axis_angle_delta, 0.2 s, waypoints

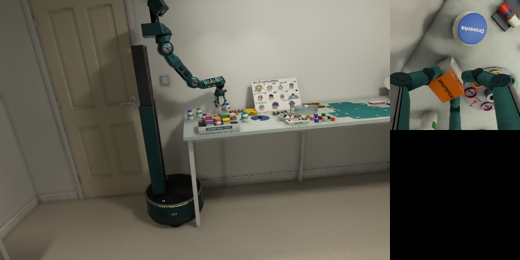R 511 217 929, 0 0 -100, 13 -99 0, 44, tips 0 -35 152, 18 11 148, -30 17 152. Base. Camera 169 -1840 1396, 4 95 -31, 99 -7 -9

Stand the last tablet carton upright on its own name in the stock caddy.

position: -1.6 -3.2 6.0; rotation: -0.01 0.04 -1.00 8.6; gripper: 3.1; thumb: 0.0 0.8 -0.2; index: 0.4 0.2 0.2; middle: 0.8 -0.4 -0.2
base: 0.0 0.0 0.0
